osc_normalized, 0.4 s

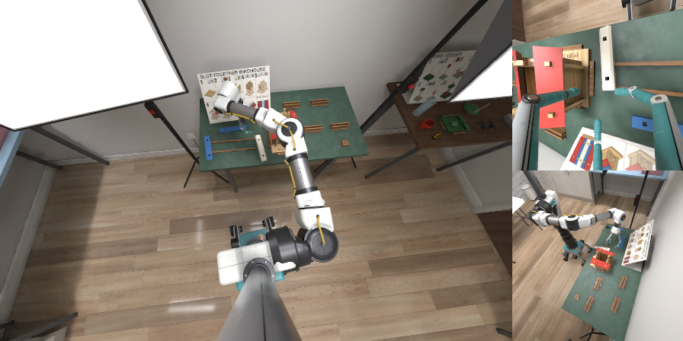R 705 -149 117, -11 -43 -90, 56 72 -42, 77, tips 0 -46 199, 39 23 199, -39 23 199. Base. Camera 101 -17 997, 35 -7 -93, -21 -98 0

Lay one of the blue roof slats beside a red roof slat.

[0.064, 0.222, -0.104, 0.136, -0.128, -0.388, 0.11, 0.000, 0.000, 0.000, 0.000, 0.000, 0.000, 0.000, 0.000, 0.000, 0.000, 0.000, 0.000]
